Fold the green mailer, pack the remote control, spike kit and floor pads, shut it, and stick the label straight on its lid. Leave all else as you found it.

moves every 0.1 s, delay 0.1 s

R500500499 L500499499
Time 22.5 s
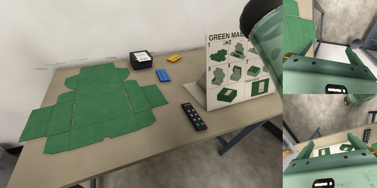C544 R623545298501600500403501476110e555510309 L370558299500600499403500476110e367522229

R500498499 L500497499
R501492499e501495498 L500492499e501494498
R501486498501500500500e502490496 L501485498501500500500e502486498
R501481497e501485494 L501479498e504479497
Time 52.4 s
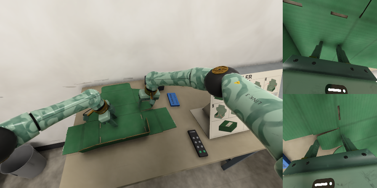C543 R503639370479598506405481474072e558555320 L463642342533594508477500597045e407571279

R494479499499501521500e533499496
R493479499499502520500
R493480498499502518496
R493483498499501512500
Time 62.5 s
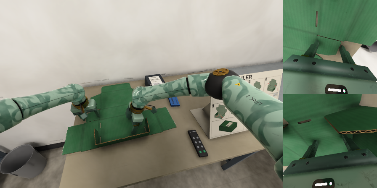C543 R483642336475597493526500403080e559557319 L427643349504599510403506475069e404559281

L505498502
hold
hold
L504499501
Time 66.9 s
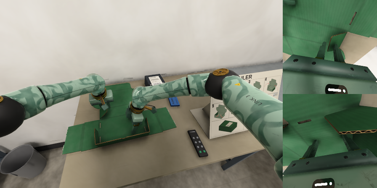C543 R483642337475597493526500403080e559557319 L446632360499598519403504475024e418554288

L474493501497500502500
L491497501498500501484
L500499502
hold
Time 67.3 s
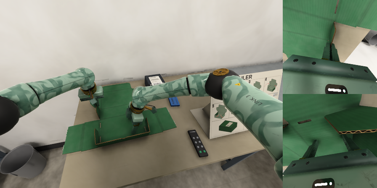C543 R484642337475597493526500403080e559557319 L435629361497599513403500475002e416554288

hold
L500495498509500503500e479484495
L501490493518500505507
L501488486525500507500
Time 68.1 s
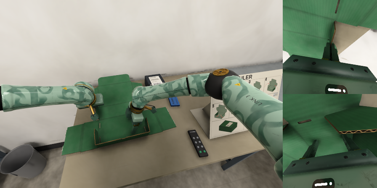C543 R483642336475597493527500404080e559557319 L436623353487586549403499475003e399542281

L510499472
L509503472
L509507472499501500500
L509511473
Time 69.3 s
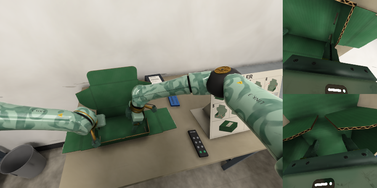C544 R484638336477597494527500404077e560554319 L443629330487586550403500475003e394544277

R514457499503500490497e499461502
R524463498503500489500e505463500
R534475498502501489500e512470498 L499504499499500500507
R533490499501501491500
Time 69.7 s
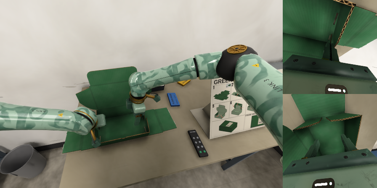C543 R491622336490600498526501403071e562538320 L443630330488586549403500475003e394544277

R527501500501500494500
R515508502500500496500
R504510506
R498511508
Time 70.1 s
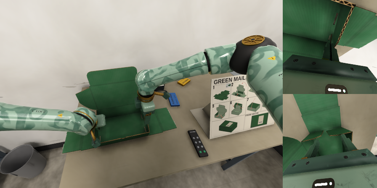C543 R502620336499600500525500403071e566535320 L443630330488586550403500475002e394544277

R497509510
R498509510
R498510510
R498511506
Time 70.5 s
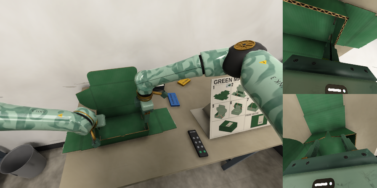C543 R501623340500600500525499403071e564538320 L443630330488586550403500476002e394544277

R499512503501500500497 L500505500498500500520
L500505500
R500512502500500500497 L499503501499500500500
R501511501499500500497
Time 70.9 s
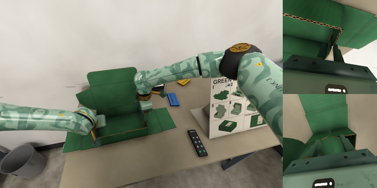C543 R500624342500600501525501403065e562539321 L443631331488587549403500476022e394545278

R501510501498500500497
R501510501498500500497
R501509501499500500497
R500509501500500500496 L500501501
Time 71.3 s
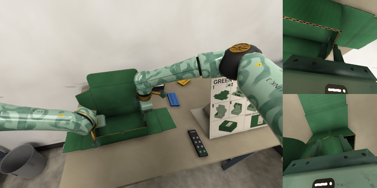C543 R500625342500600500525500403058e562539321 L443631330488587549403500475022e394545278

L500498500
L501481495
R500508502500500501500 L499463494500500500497
L487460509e490470491
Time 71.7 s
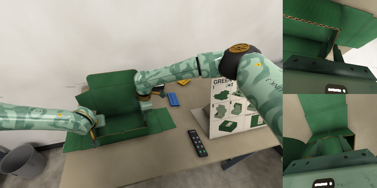C543 R500625342501600500525500403056e562539321 L443627329488587549403500476022e393543277

L474466527499500500497
L470477535
L471488531500500500497
L470500509
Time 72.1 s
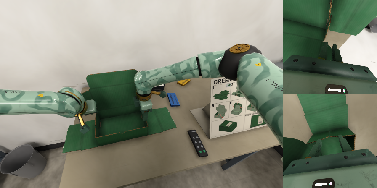C543 R500625342500600500525500403055e562539321 L434613337488587548403500476016e389533273

L468507485499500499497
L467513470492500497500
L467517466485500495497
L467521467482500493500e483500478
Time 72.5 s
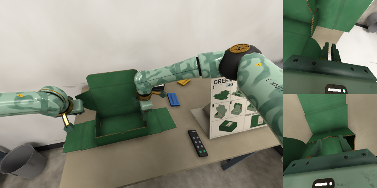C543 R500625342500600500525500403055e563539321 L421615334490589544403501476010e380534265

L467524469480500493497e486504481
L468529474480501493500e491511488
L472533479482501493500e497515497
L477530485485500494500e500515501
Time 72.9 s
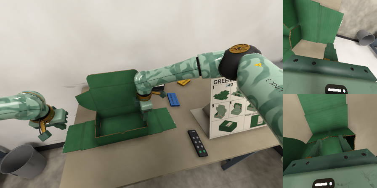C543 R500625342500600500525500403055e562540321 L407625320499598519403504476000e374537257

L483523490488500496500
L490513495493500498500
hold
hold
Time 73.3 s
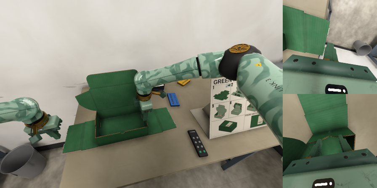C543 R500625342500600500525500403055e562540321 L400635315506600502403507475000e374542257

hold
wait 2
L500501502
hold
L499501502
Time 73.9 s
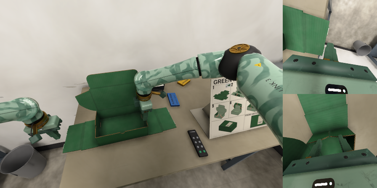C543 R500625342500600500525500403055e562540321 L400635316506600502403506475000e374542257

hold
L500501501
L500502501
R501509501 L500509504500501500500
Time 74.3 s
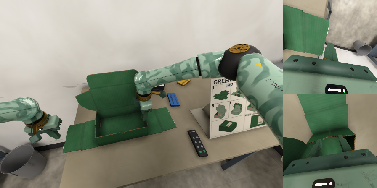C543 R500625342500600500525500403055e562540321 L399635316506600502403506475000e374543258

R501510501 L500517507500502500500
L501521507
L503520504
L506512503
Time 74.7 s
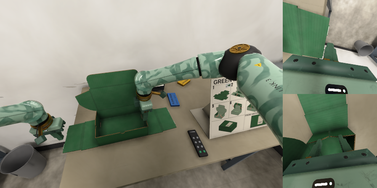C543 R500625342500600500525500403055e563540321 L400641317506600501403506477000e376547260

L508504503
L507499502
L503497501
hold
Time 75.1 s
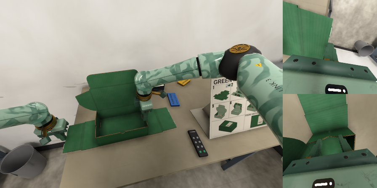C543 R501625342500600500525500403055e563540321 L402644318505600501403506477000e378548262

L503499502
hold
hold
L504494502502500492500
L504488502503500484500
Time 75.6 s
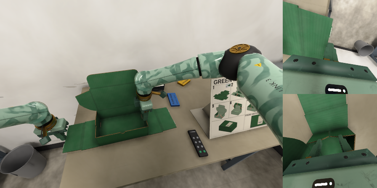C543 R501625342500600500526500403055e563540321 L402644318505600501403505477000e378548262

R500510501 L505485501505500479500
L507485502506500476500
L511484503506501476500
L514483505505501477500
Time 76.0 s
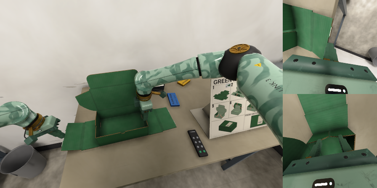C543 R501625342500600500526500403055e563540321 L404637318536593509410538478000e372551253

L518483506505500480500
L518486505504500485500
L501499501501500494500
L481513497499500502500
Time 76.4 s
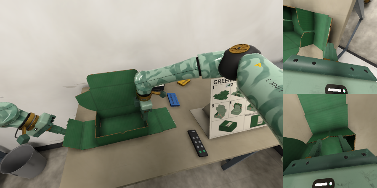C543 R500625342500600500526500403055e562540321 L409630320558580514422560482000e370555248

L475522496498500509500e501500503
L480525497497500513500
L490521499497500513500
L497515500497500510500
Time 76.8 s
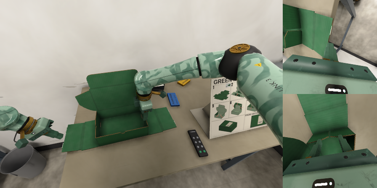C543 R500625342500600500525500403055e562540321 L401639318547588511415548480000e370555249

L505508502499500504500
L511503504501500497500
L513498504502500491500
L515493505503500488500
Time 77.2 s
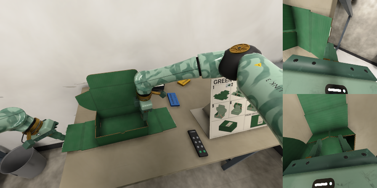C543 R500625342500600500525500403055e562540321 L403642318545589511413546480000e372556251

L520486506503500487500
L526481507503500488500
L526481507502501492500
L522484506
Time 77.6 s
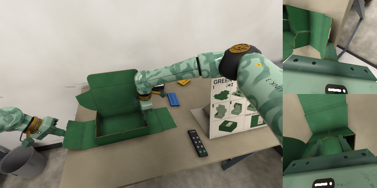C543 R500625342500600500526500403054e562539321 L410635320559580514422560482000e371558249

L519493506
L517502505e504498508
L515509504
L510513503
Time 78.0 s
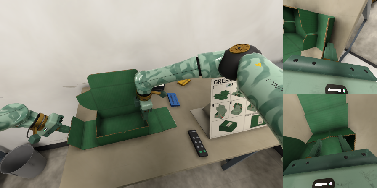C543 R501625343500600500526500403054e563540321 L417633322560579514423561482000e372557251

L505510502
hold
L501502501
hold
L501501501499500500520
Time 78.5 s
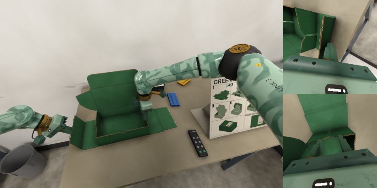C543 R500625343500600500526500403054e562540321 L419636322560579514423562482000e373558253

L502495501
L503488501500500500530
L505485502500500501500
L509486503499500502520
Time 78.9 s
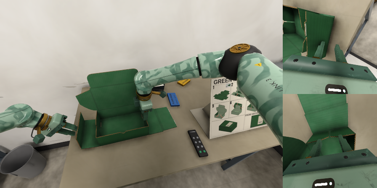C543 R500625343500600501526501403055e563539321 L420633322560579514423561482045e373557252

L513488504499500503500
L516489505499500504505
L520490506499500504500
L524492506499500504500
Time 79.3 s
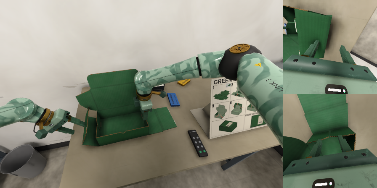C543 R500625343500600500525500403053e562539321 L425628323556582514421558481069e373552254

L526495507499500505500
L527498507498500505496e514489521
L526501507498500504500e515490521
L523504507499501504490
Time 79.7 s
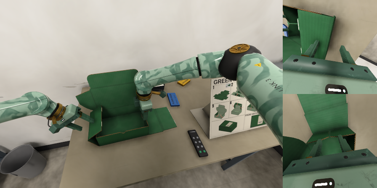C543 R500625343500600500525500403053e562540321 L435625326551585512417552480065e377548261

L521506506499501504500
L519508505499500504493
L515509504498500505500
L511512503497500508494
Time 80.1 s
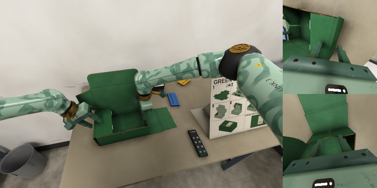C543 R500625343500600501525501403053e562540321 L444626328546588511414547480048e383546268

L507515502496500513500
L504520502496500517493
L503523501495500518500
R500502503499500500500 L500502503500500499500
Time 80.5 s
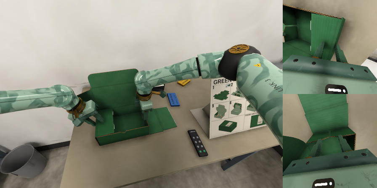C543 R501625344500600501526501403054e562540322 L446625330533594509409534479036e389541275

L500503504501500495500
hold
hold
R502503499
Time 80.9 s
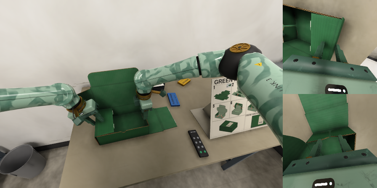C544 R501625343501600501526501403054e563539320 L447624329534594509409535478035e389540273

R501503499500500500500
hold
hold
hold
